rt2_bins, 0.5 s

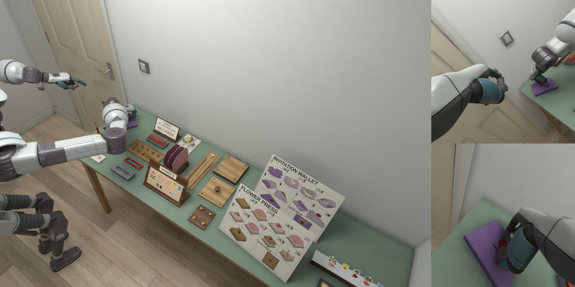R 836 33 17, 0 -1 -100, 100 8 0, 14, tips 24 33 133, 26 81 135, 8 55 83. L 600 235 294, 33 1 -94, -93 15 -32, 0, tips 45 -96 117, 40 -136 150, 8 -50 80. Base. Camera 94 -1451 1466, 51 45 -73, 69 -72 4

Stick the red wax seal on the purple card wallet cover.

0 114 126 135 128 147 128 223 128 129 128 128 129 128 128 128 134 128 128 128 128 128 128 255 128 128 128 128 128 128 128 128 128 128 128 128
